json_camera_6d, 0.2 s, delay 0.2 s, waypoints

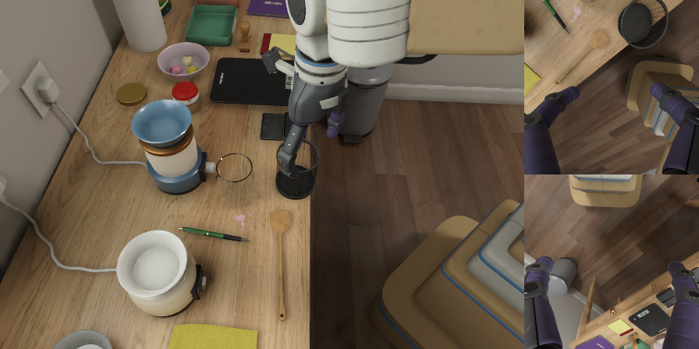R 475 -235 562, 1 58 82, -76 54 -37, 126, tips 0 -74 146, 0 74 147. L 74 -34 537, 5 58 81, 65 -64 41, 80, tips 0 52 146, 0 -44 145. Camera 639, -1 -57 -82
{"right": {"position": [0.475, -0.235, 0.562], "rotation": [0.650, 0.616, -0.446, -0.760, 0.537, -0.366], "gripper": 0.126, "thumb": [0.000, -0.074, 0.146], "index": [0.000, 0.074, 0.147]}, "left": {"position": [0.074, -0.034, 0.537], "rotation": [-0.757, -0.511, 0.407, 0.652, -0.635, 0.415], "gripper": 0.080, "thumb": [0.000, 0.052, 0.146], "index": [0.000, -0.044, 0.145]}}

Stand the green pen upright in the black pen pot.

{"right": {"position": [0.475, -0.235, 0.562], "rotation": [0.650, 0.615, -0.446, -0.760, 0.537, -0.365], "gripper": 0.126, "thumb": [0.000, -0.074, 0.146], "index": [0.000, 0.074, 0.147]}, "left": {"position": [0.036, 0.004, 0.569], "rotation": [-0.796, -0.471, 0.381, 0.604, -0.667, 0.437], "gripper": 0.050, "thumb": [0.000, 0.039, 0.139], "index": [0.000, -0.025, 0.131]}}
